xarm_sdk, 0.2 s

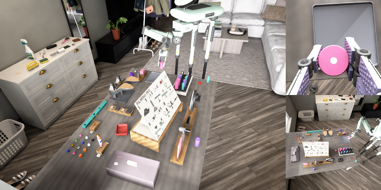R 559 223 140, 37 27 -89, 61 -80 1, 36. Base. Camera 1404 1653 1063, -31 -72 -62, -90 44 -6
arm.set_servo_cartesian([558.8, 222.8, 139.6, 179.4, -27.4, 37.5])
arm.set_gripper_position(254)
base.move(0.0, 0.0, 0.0)

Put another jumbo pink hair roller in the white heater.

arm.set_servo_cartesian([524.6, 268.2, 146.1, 180.0, -27.4, 43.9])
arm.set_gripper_position(186)
base.move(0.1, -0.1, 0.0)
